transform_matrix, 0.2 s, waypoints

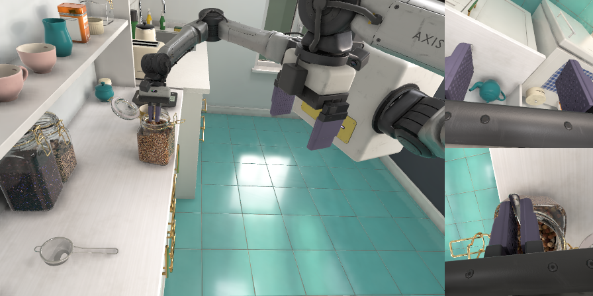R 518 -297 198, 16 45 -88, 94 -33 0, 8. L 391 221 464, 0 0 -100, 0 100 0, 94. Base. Camera 677 516 673, -38 -72 -58, -91 39 11
right matrix: 0.291 0.943 0.160 0.518 0.830 -0.332 0.448 -0.297 0.476 0.003 -0.880 0.198; gripper: 0.008
left matrix: -1.000 0.000 0.000 0.391 0.000 1.000 -0.001 0.221 0.000 -0.001 -1.000 0.464; gripper: 0.094
base: 0.000 0.000 0.000

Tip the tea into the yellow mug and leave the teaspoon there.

right matrix: 0.311 0.943 0.119 0.516 0.880 -0.333 0.338 -0.300 0.358 -0.001 -0.934 0.191; gripper: 0.000
left matrix: -1.000 0.000 0.000 0.391 0.000 1.000 -0.001 0.221 0.000 -0.001 -1.000 0.465
